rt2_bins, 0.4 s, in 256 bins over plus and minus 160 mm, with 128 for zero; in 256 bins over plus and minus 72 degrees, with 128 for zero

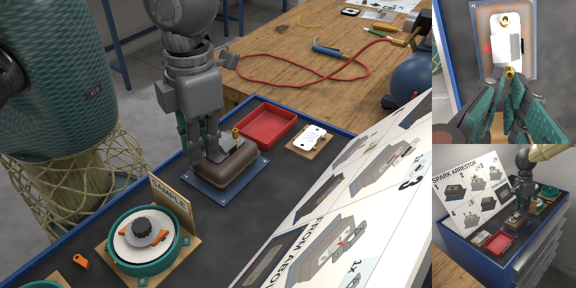R 678 -201 90, 1 0 -100, 82 -58 1, 11. Camera 894 -516 438, -38 64 -67, 88 47 -5

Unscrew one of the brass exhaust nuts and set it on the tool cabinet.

0 137 125 128 128 128 187 254
